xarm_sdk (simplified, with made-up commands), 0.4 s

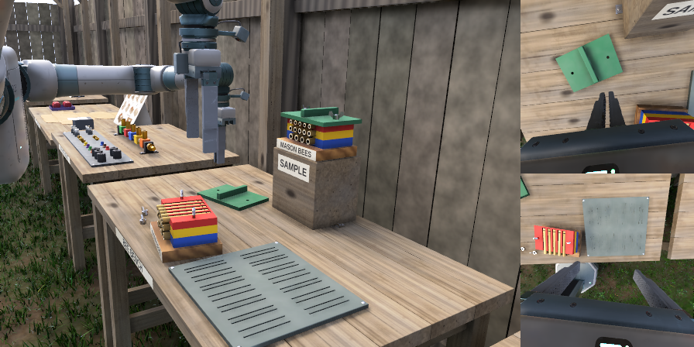R 482 -362 321, 0 0 -100, 0 -100 0, 128. L 653 125 150, 0 0 -100, 20 -98 0, 8. Base. Camera 289 -1192 495, 34 90 -28, 94 -35 2
right.set_servo_cartesian([481.6, -362.0, 321.2, -179.9, 0.1, 0.0])
right.set_gripper_position(850)
left.set_servo_cartesian([652.9, 125.0, 150.2, -179.9, 0.0, 11.8])
left.set_gripper_position(56)
base.move(0.0, 0.0, 0.0)

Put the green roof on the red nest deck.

right.set_servo_cartesian([481.6, -362.2, 321.2, -179.9, 0.1, 0.0])
left.set_servo_cartesian([683.7, 157.8, 105.5, -179.8, 0.0, 18.7])
left.set_gripper_position(321)
base.move(0.0, -0.1, 0.0)
